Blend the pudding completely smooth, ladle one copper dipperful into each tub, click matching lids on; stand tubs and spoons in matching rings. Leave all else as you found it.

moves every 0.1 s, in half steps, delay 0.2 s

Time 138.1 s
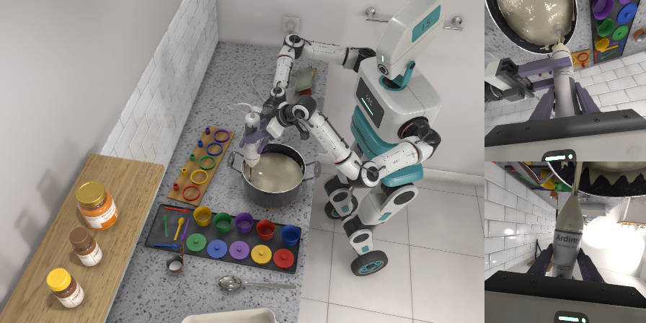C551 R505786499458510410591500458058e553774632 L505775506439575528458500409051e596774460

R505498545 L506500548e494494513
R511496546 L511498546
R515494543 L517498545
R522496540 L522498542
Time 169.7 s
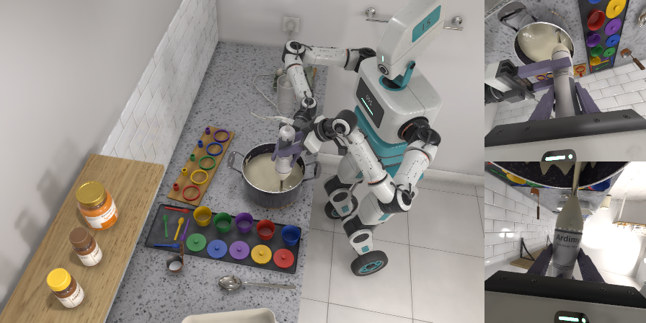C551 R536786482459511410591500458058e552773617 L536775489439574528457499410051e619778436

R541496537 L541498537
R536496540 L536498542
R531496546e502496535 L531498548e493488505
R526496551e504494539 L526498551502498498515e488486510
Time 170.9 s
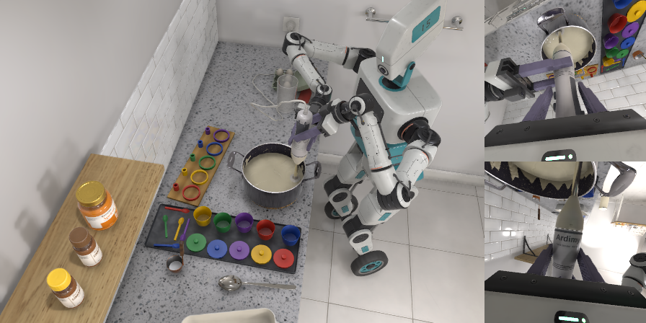C551 R549786500458510410591501458058e554773632 L549775507439574528458500409066e617775438

hold
hold
hold
R484498489 L484500489
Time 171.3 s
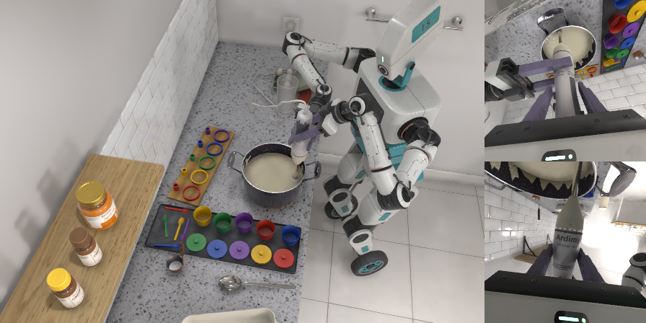C551 R549786500458510410591501458058e554773632 L549775507439574528458500409066e617775438

R467498476 L465500476
R457496467 L457500465
R457496463 L458500461
R460494461e497498469 L462500461
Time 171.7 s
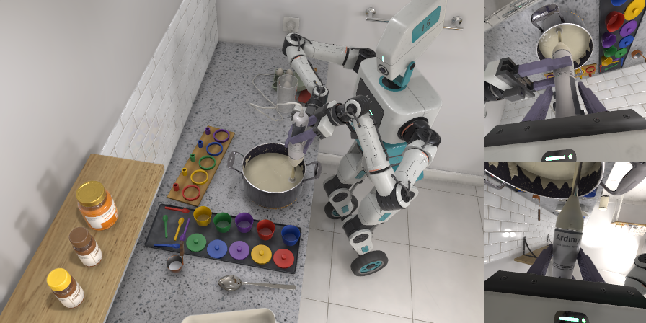C551 R543787496458511410591500458058e553773629 L543775502439574528458500409066e616776439

R461494465e497500471 L461500463
R458496473e498502475 L458500471
R453498480e499504482 L453498478
R449498490e501498494 L449500488
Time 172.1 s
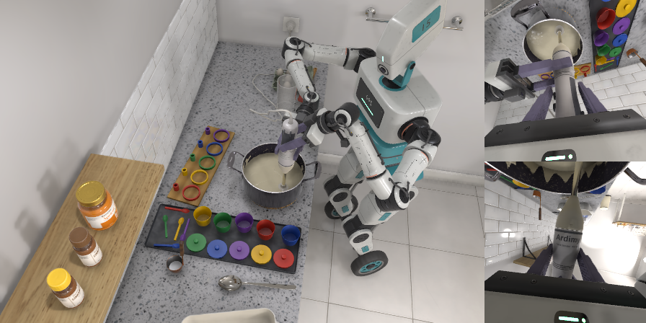C551 R534786488458511410591500458058e552773623 L534775494439574528458500409066e616776439

R450496498 L448498498
R450494508 L450498508
R450494518 L451498516
R453496527 L455498525
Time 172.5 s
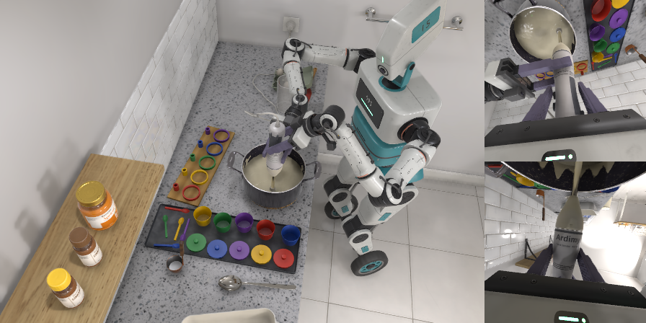C551 R523786487459511410591500458058e552773623 L523775493439574528458500409066e610776444

R458496534 L460498532
R465496539 L467498539
R475496544 L473498544
R484496550 L482498550
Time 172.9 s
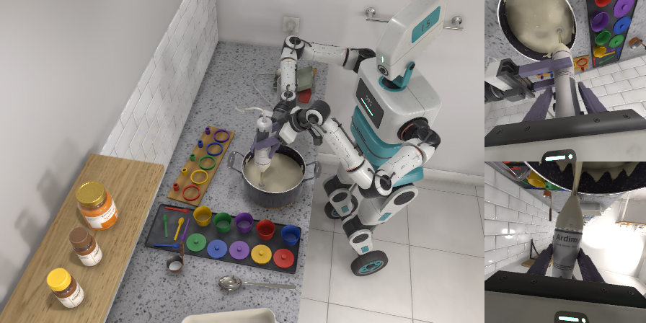C551 R513786494458510410591500458058e553774629 L513775500439574528458500409066e603774451

R491496553 L492498551e484488522
R502496553 L502498553
R510498550 L512498553
R521498548 L520500550
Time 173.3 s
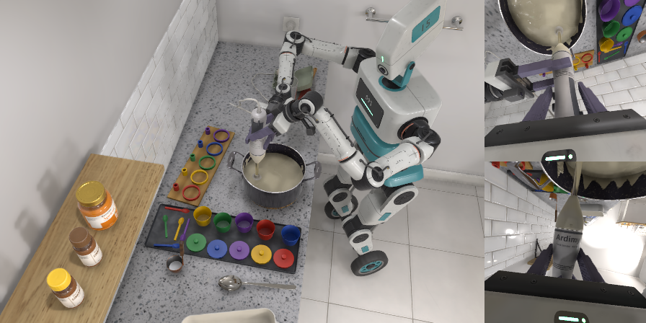C551 R511786505458510410591500458058e555774639 L511775511439574528458500409066e599771456

R527496545 L527500547
R536496538e518490541 L536498540
R544496531 L543498533
R549496524 L549498524
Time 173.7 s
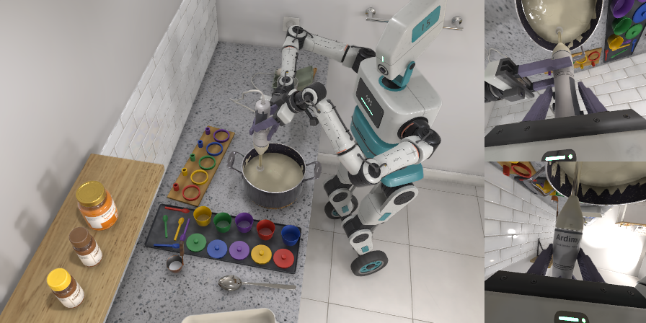C551 R517786515458510410591500458058e559774649 L516775521439574528459500409066e598771458

R550498516 L550500514
R552496506 L552500506
R553498497 L553500498
R553498486 L553500488
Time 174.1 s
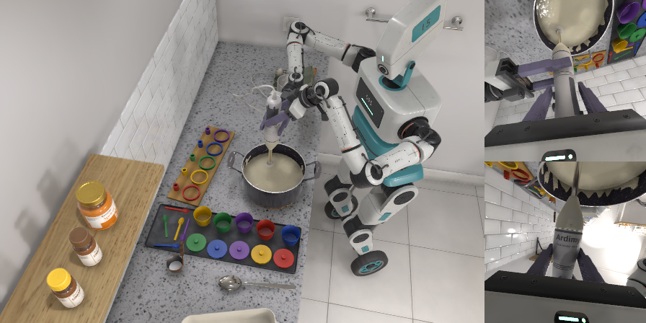C551 R527786519458510410591500458058e561774654 L527775525439574528459500409066e599771456

R550498478e490494476 L550500480
R546496469e485494465 L545500471
R540496464e484492459 L540500464
R531498456 L531500458e534506465
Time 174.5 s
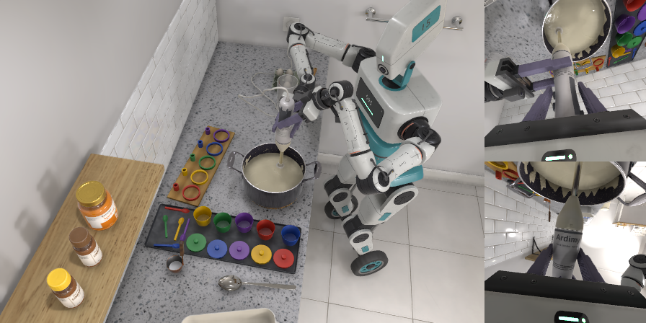C551 R538786514458511410591500458058e559774650 L538775521439574528459500409066e604772449

R524496451 L522500453
R514496450 L514500450
R506498448 L506502448
R494496448 L496500449
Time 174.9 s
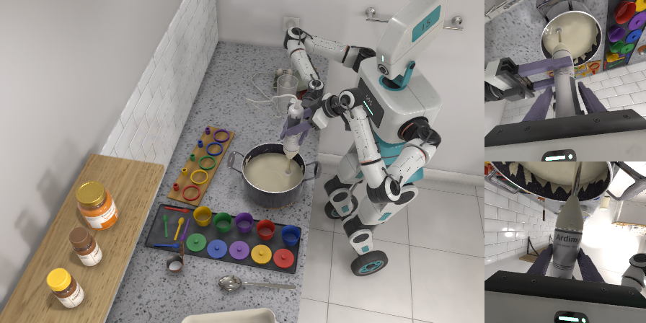C551 R543786504458511410591500458058e555773638 L543775511439574528458500409066e612774442

R486496451 L486500449
R477496456e495500459 L475498451
R470496459e496500465 L468498458
R463496466e499496471 L463500466
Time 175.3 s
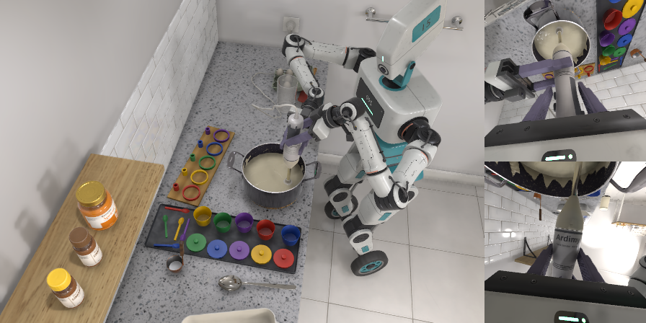C551 R540786493458511410591500458058e553773627 L540775500439574528458500409066e616777439

R457496475 L458500473
R452496484 L450500482
R449494492 L449498490
R449496500 L449498500
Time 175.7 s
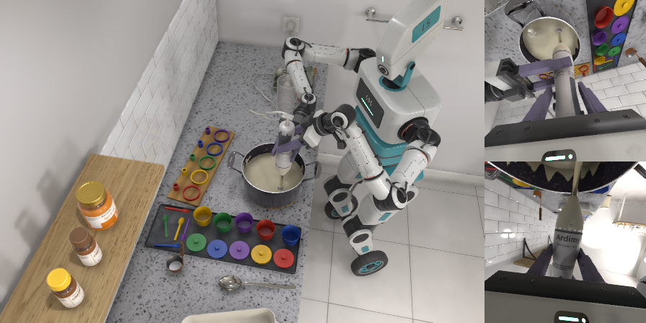C551 R531786487458511410591500458058e552773622 L531775493439574528458500409066e613777440

R450496508 L450498508
R459496514 L460498512
R473496514 L474498512
R489496508 L489498506
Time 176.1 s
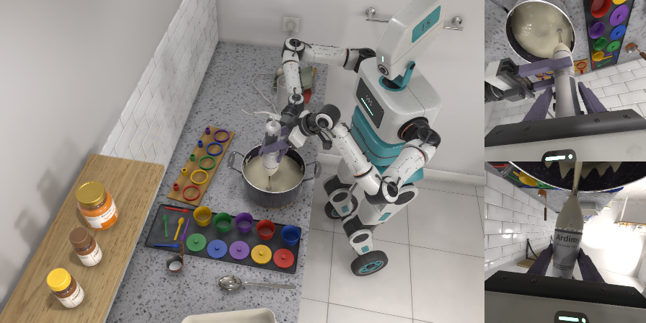C551 R520786488458511410591500458058e552774623 L520775494440575528458500409066e608776446

hold
L500500500
hold
L502500500
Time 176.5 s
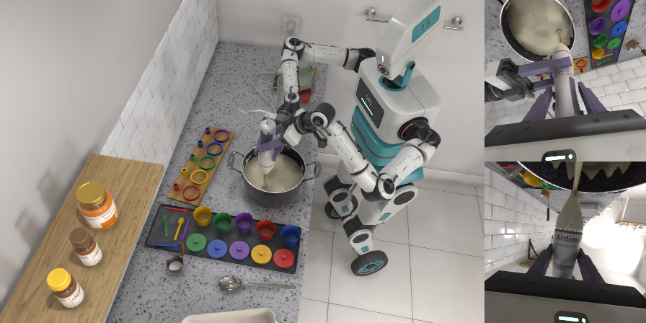C551 R518786489458511410591500458058e552774624 L518775495439574528458500409066e607775447

hold
R500496502 L500498502500500500460
R495496503 L495498505500500500460
R488496500 L490500500500500500460
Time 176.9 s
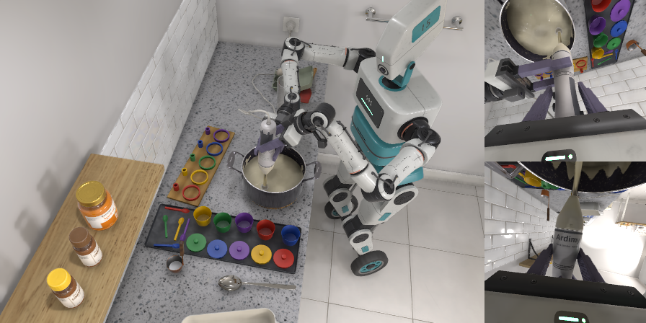C551 R518786489458511410591500458058e552774624 L518775495439574528458500409066e606775447

R481498491 L483500491
R478498486 L478500486500500500460
R473496492 L473498492500500500490
R473496502 L475498502500500500490
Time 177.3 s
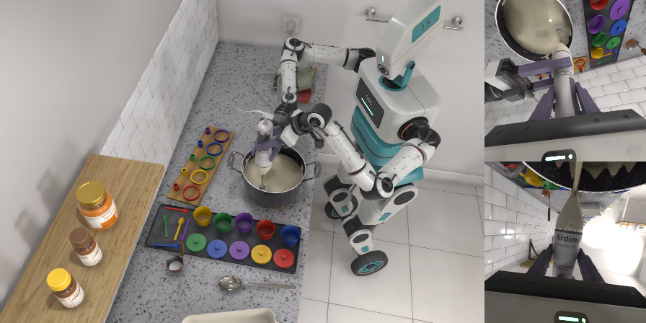C551 R515786487458511410591500458058e552774623 L514775494439574528458500409051e605775448

R478496513 L479498515500500500490
R482496521 L482498521
R482496523 L484498526
R488496524 L488498526
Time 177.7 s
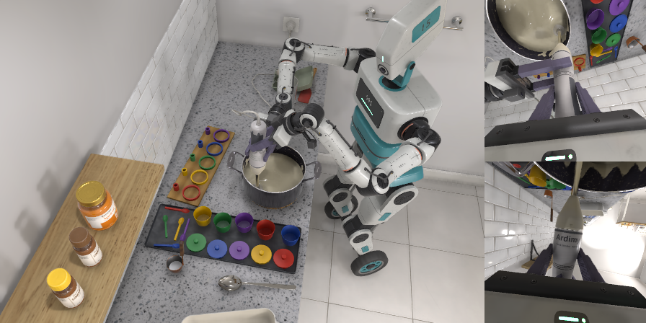C551 R510786489458511410591499458058e552774624 L509775496439575528458500409051e602773452

R496496526 L495498528
R506496525e504494525 L506498527
R517496523e504492525 L518498525e505496497
R525496518e504494523 L525498518
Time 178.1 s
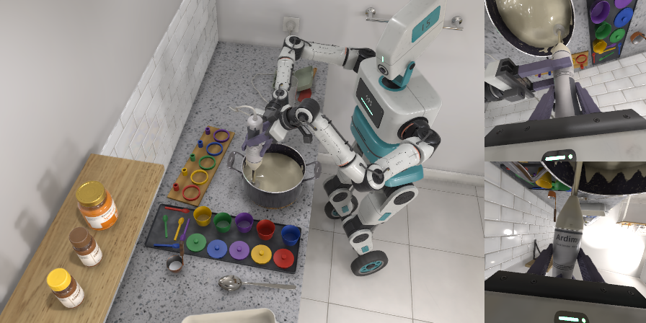C551 R508786495458510410591500458058e553774629 L508775501439574528458500409051e600773455

R531496509e502498512 L531498511
R531498499e501498506 L530500501
R530498491 L530500491
R525498482 L525500482
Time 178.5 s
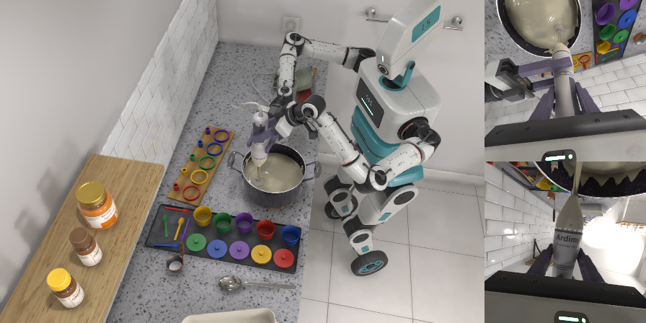C551 R514786497458510410591500458058e554773632 L514775504439574528458500409051e602773452

R520496475500500502500 L520498477
R511496471 L512498474
R503498470 L503500472
R492498472 L492500472
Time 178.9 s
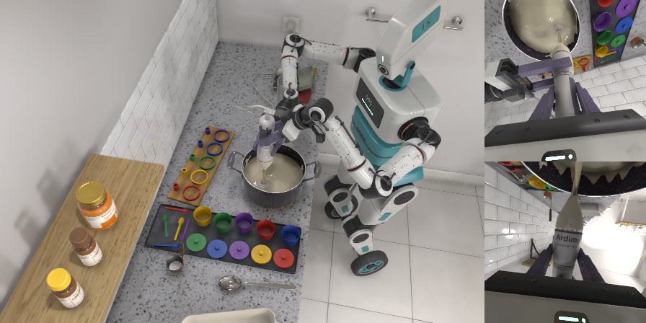C551 R518786492458511410591500458058e553774628 L518775499439574528458500409051e605775448

R484498475 L483500477
R477496482 L478498484
R473496492 L473498494
R473496502 L473498504
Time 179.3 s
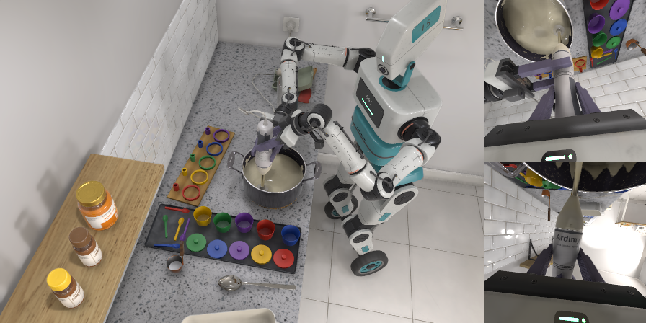C551 R515786487458511410591500458058e552774622 L514775493439574528458500409051e605775448

R478496513 L477498515
R482496521 L482498521
R484496524 L484498526
R488496524 L488498526
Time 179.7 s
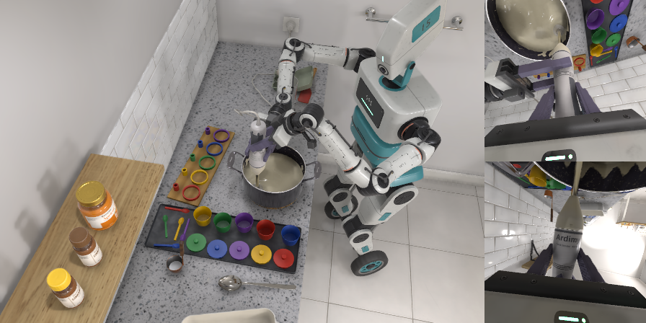C551 R510786489458511410591499458058e552774624 L509775496439575528458500409051e602773452

R496496526 L495498528
R506496525 L506498527
R517496523 L516498525
R525496518e505492521 L525498518
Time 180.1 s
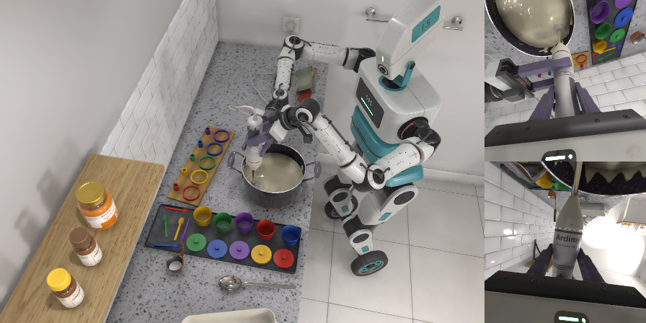C551 R508786495458510410591500458058e553774629 L508775501439574528458499409051e600773454

R531496509 L531498509
R531496499 L530498501
R530496491 L530498491
R527498482 L527500484
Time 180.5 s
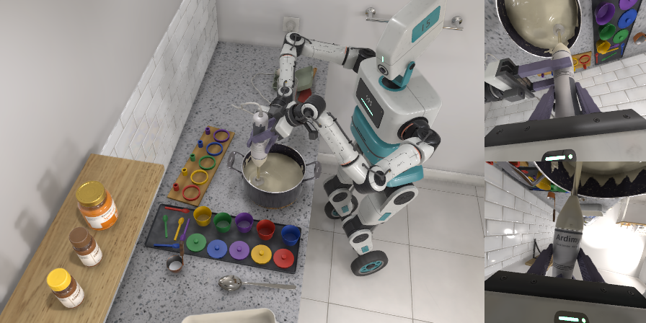C551 R514786497458510410591500458058e554773632 L514775504439574528458500409051e602774452

R520498475 L520500477
R511498471 L510500473
R501498470 L501500472
R492496472 L492498472
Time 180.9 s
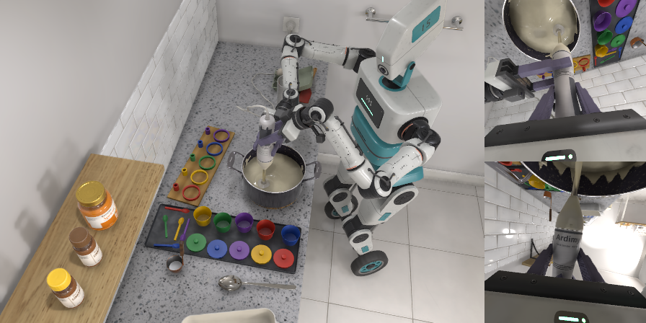C551 R518786492458511410591500458058e553774628 L518775499439574528458500409051e605775448

R486496475 L485498477e502492498
R479496482 L478498484
R473498492 L473500494
R473498502 L473500504500500500515
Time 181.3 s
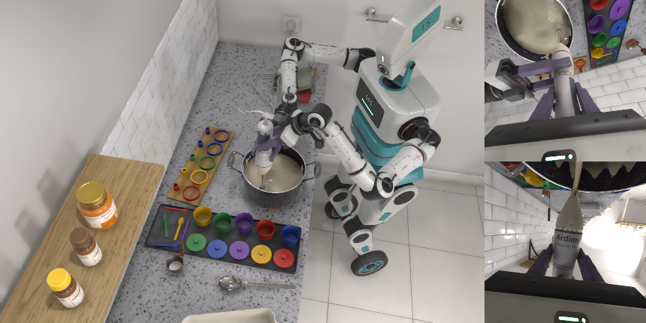C551 R515786487458511410591500458058e552774623 L515775493439574528458500409051e605774448

R478496513 L477498515
R485494516 L485496516
R492494509 L492496511
hold
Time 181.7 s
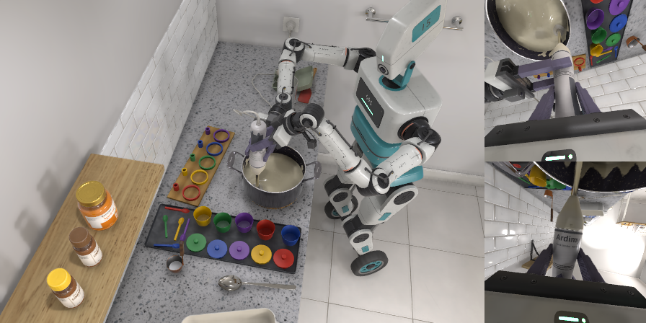C551 R510786489459511410591500458058e552774623 L510775496439574528458500409061e602773451

hold
L502500498
hold
hold
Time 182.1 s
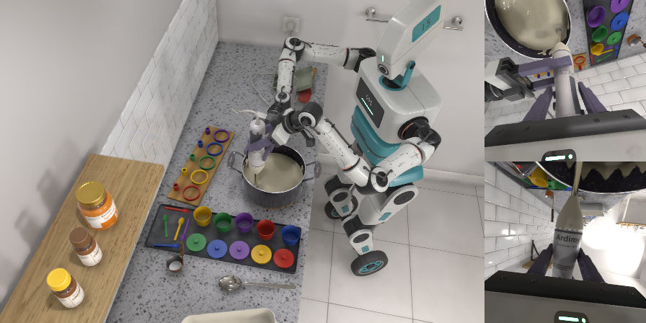C551 R510786489458511410591500458058e552773624 L509775496439574528458500409066e602773452

hold
hold
hold
R497496508 L499500508500500500460
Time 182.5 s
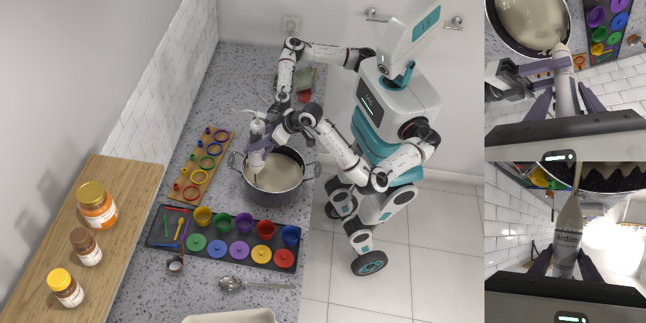C551 R510786489458511410591500458058e552773624 L509775496439574528458500409066e602773452

R493496515 L495500515500500500460
R490496523 L490498523500500500460
R490496527 L487498528
R489496531 L489498533
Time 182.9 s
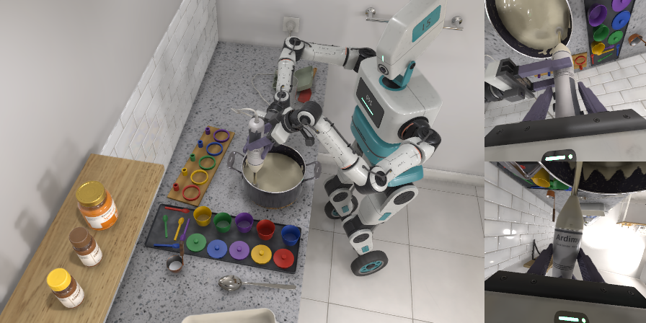C551 R508786492458510410591500458058e553774626 L508775498439574528458500409066e601773453

R491496533 L491498533500500500460
R495496532 L495500534500500500490
R497498532 L497500532500500500490
R499498532 L499500532500500500490
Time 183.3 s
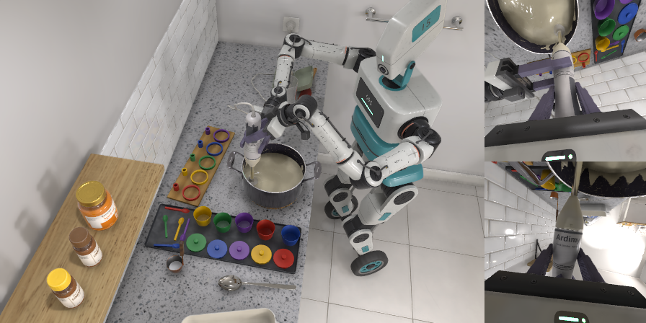C551 R506786499458510410591500458058e553774632 L506775505439574528458500409051e598772457

R501496533 L501498533
R505496533 L505498533
R509496532 L509498534
R511498532 L511500532
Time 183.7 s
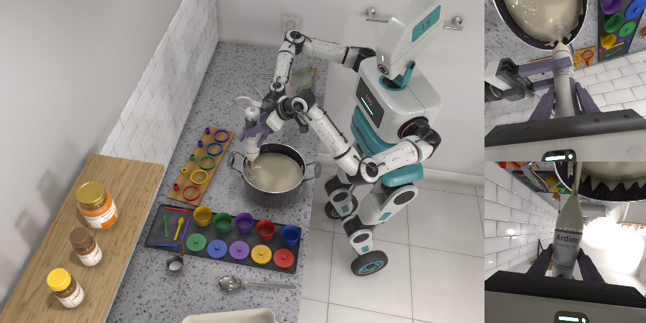C551 R506786506458510410591500458058e555774639 L506775513439574528458500409051e596771461

R513496531 L513500531
R516496529e512486526 L516498529
R518496527e512488528 L518498529e499492506
R520496528 L520498528e502494500
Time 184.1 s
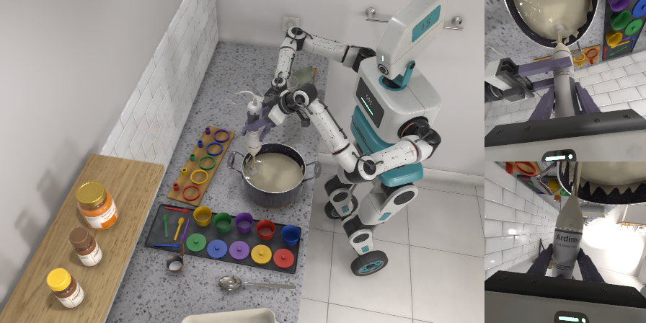C551 R508786513458510410591500458058e557774646 L508775519439574528458500409051e595771462

R522496526 L522498526
R525498522 L524500524
R525498520 L525500522
R527496519 L527500521
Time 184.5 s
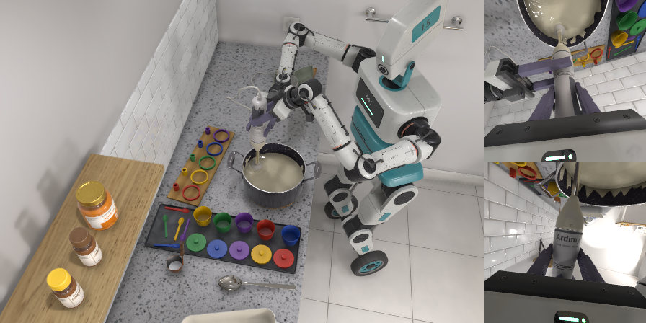C551 R513786518458510410591500458058e560774652 L513775525439574528458500409051e595771463

R530496517 L530498517
R530496513 L530498515
R531498511 L531500511
R533498509 L533500509
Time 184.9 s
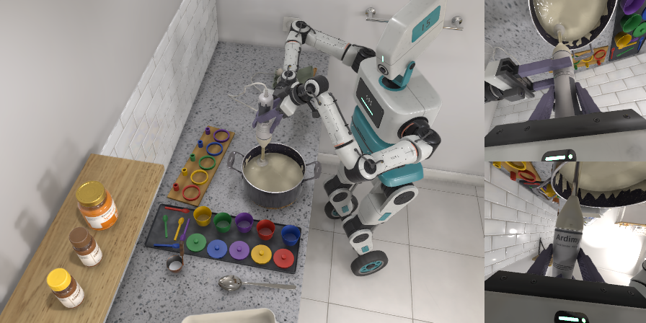C551 R519786522458510410591500458058e562774657 L519775529439574528458500409051e595771462

R533496507 L533500507
R534496503 L534498505
R534496502 L534500502
R535498498 L533500499
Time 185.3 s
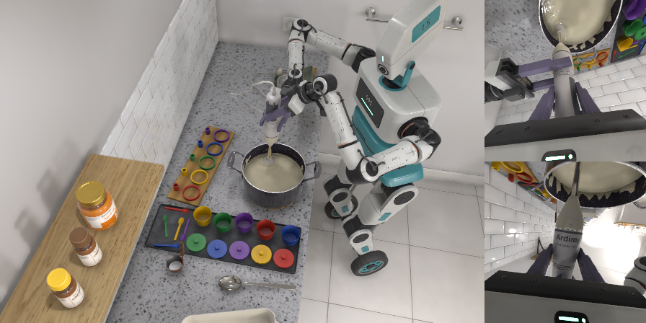C551 R526786524458510410591500458058e564774659 L526775530439574528458500409051e596771460

R533498495 L533500495
R534498491 L534500493
R532498489e495490491 L532500491
R531496487e494488489 L530500489
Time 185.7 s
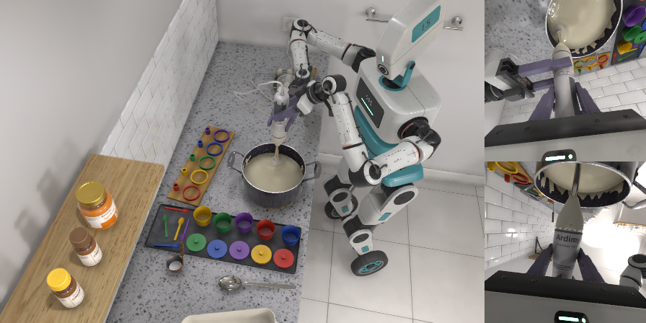C551 R533786523458510410591500458058e564775659 L533775529439574528458500409051e598772457

R531496485 L531500485
R529496482 L529500482
R528498480 L528500480e520498477
R526498478 L526500480
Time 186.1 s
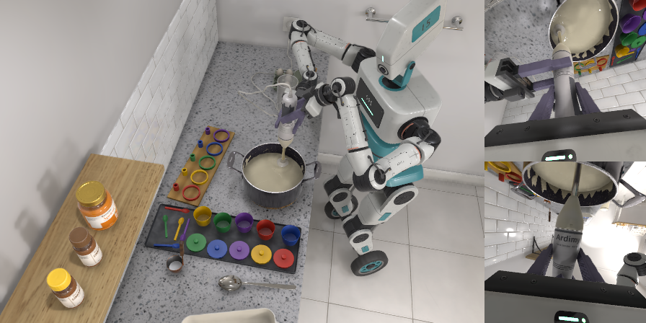C551 R540786520458510410591501458058e562773655 L540775526439574528458500409051e601772453

R524496476 L524500478
R520496475 L520500475
R519498473 L519500473
R517496470 L517500472
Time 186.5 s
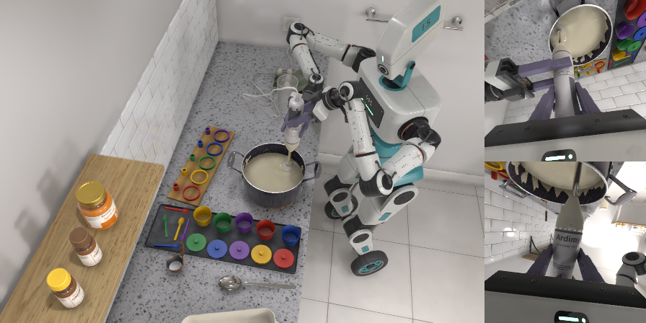C551 R545786515458510410591500458058e559773649 L544775521439574528458500409051e606773448

R515496470 L515500472
R511496469 L511500469
R509498467e490490462 L509500469
R507496467 L507500469
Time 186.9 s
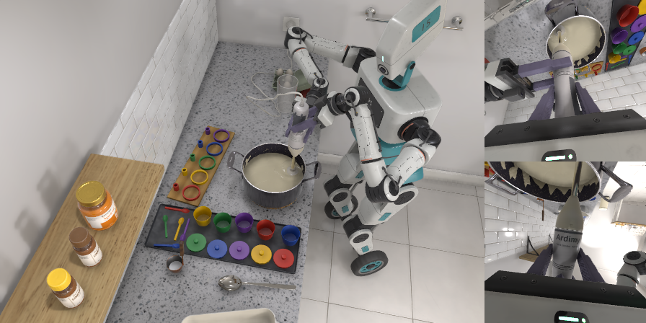C551 R548786508458511410591500458058e556773641 L548775514439574528458500409051e610775443

R505496468 L505500470500500500515
R502496474 L502498476
R499498482 L501500484
R499496492 L500500490
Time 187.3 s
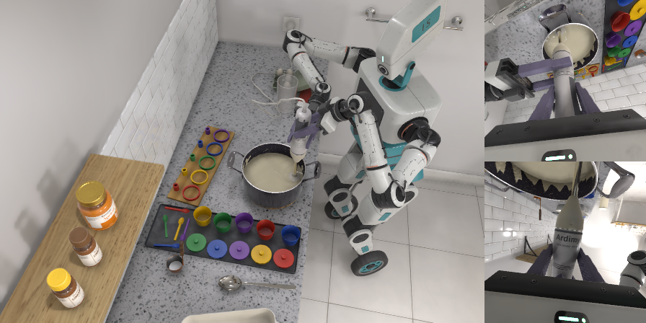C551 R549786501458511410591500458058e554772633 L548775508439574528458500409065e614776440

hold
hold
hold
hold
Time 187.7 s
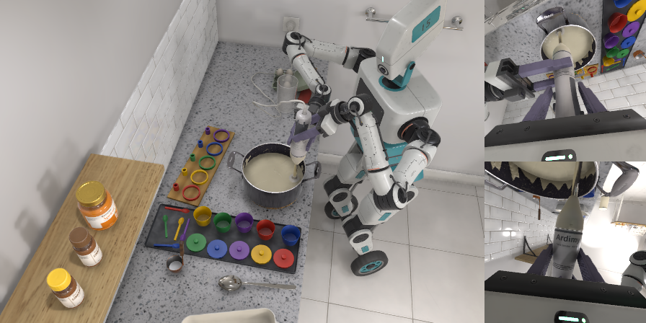C551 R548786500458510410591501458058e554772632 L548775507439574528458500409066e615777440

hold
hold
hold
R485498493 L485498493
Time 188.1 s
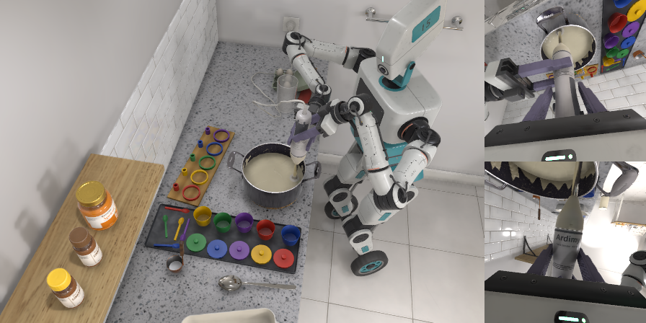C551 R548786500458510410591500458058e554772632 L548775507439574528458500409066e615777440

R468498485 L468498483
R464498474 L466502474
R471496469 L471502469
R477494468e497498471 L475500466
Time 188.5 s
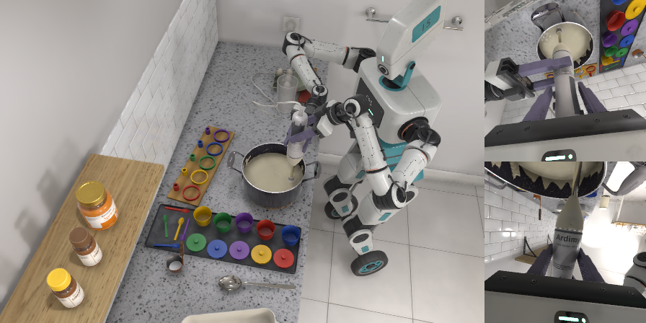C551 R543787497458511410591500458058e553773630 L543775504439574528458500409066e614777440

R477496468e498492473 L477498466
R472496471e498498475 L474498471
R469496477e499500482 L470498475
R468494483 L467500480
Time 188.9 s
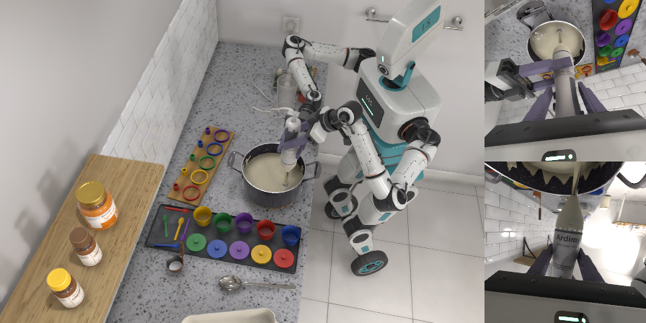C551 R537787490458511410591500458058e553773624 L537775496439574528458500409066e615778439

R466496486 L464500486
R463496490 L461498490
R460496496 L460498496
R459496501 L461498502
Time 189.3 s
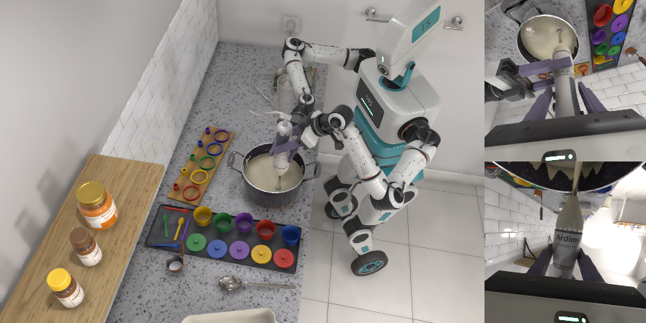C551 R530786486458511410591500458058e552773622 L529775493439574528458500409066e612778441

R460496508 L463498506
R464496512 L464498512
R465496517 L465500517
R466496523 L466500521
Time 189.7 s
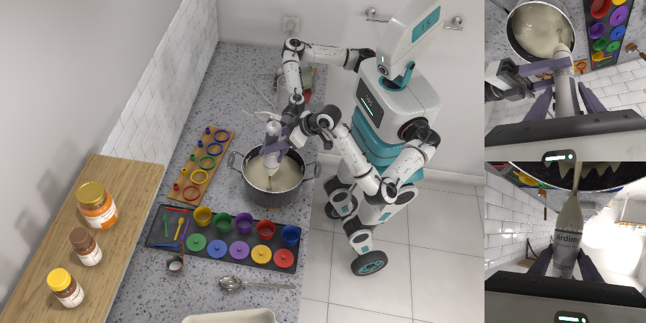C551 R521786487458510410591500458058e552774623 L521775494439574528458500409066e607777446

R469498527 L470498525
R475498530 L475498530
R478496533 L478498533
R484496536 L484500536
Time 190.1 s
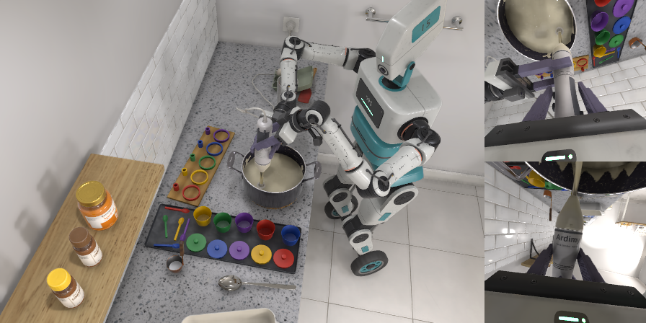C551 R514786493458510410591500458058e553774628 L514775499439574528458500409066e602775451

R488496539 L488500539
R494496539e508488536 L494498539e489490516
R498496540 L499498540
R506496539 L505498541
